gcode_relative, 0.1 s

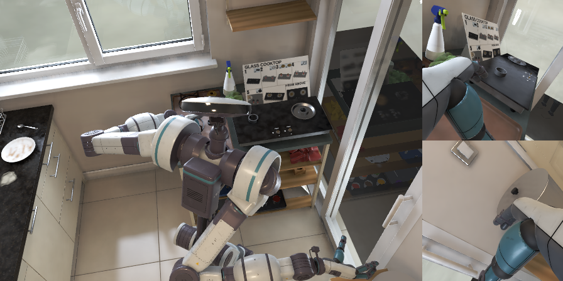R 83 -616 250, 95 -27 -17, -29 -95 -12, 119, tips 21 -14 152, 30 130 154, 6 130 155. L 488 316 132, 3 -79 -61, -99 6 -12, 119, tips 21 33 141, 29 -148 141, 6 -148 142. Base. Camera -701 -526 1660, 54 39 -74, 51 -86 -8

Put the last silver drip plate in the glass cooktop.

T2 G91 G1 X-13.9 Y12.9 Z-6.1 A-0.1 B0.0 C0.3 S119.0
